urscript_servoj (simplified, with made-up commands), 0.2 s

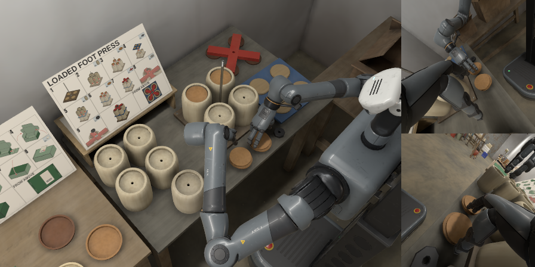R joints 25 46 -43 127 70 -71 -29, 406 -29 70, -1 1 -100, -5 100 1, 95, tips 16 -9 123, 29 102 125, 6 103 124, -13 40 66. L joints 18 64 -8 129 103 -86 -41, 427 187 198, 0 0 -100, 5 100 0, 94, tips 17 9 123, 29 -101 125, 6 -103 124, -13 -40 67. Torso joints 574. Base. Camera 0 740 1399, 37 -38 -84, -72 -70 0
right: servoj([0.4342, 0.7994, -0.7452, 2.2202, 1.2296, -1.2423, -0.5065])
right: rq_move(4)
right: set_thumb([0.016, -0.009, 0.123])
right: set_index([0.029, 0.102, 0.125])
right: set_middle([0.006, 0.103, 0.124])
right: set_ring([-0.013, 0.040, 0.066])
left: servoj([0.3207, 1.1208, -0.1338, 2.2563, 1.7978, -1.4956, -0.7127])
left: rq_move(4)
left: set_thumb([0.017, 0.009, 0.123])
left: set_index([0.029, -0.101, 0.125])
left: set_middle([0.006, -0.103, 0.124])
left: set_ring([-0.013, -0.040, 0.067])
set_torso([0.574])
set_base([0.000, 0.000, 0.0000])

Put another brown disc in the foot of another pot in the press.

right: rq_move(3)
right: set_index([0.028, 0.102, 0.125])
left: servoj([0.3217, 1.1212, -0.1346, 2.2546, 1.8006, -1.4985, -0.7126])
left: rq_move(5)
left: set_index([0.029, -0.103, 0.125])
left: set_middle([0.006, -0.102, 0.124])
left: set_ring([-0.013, -0.040, 0.066])
set_base([0.000, 0.000, -0.0002])
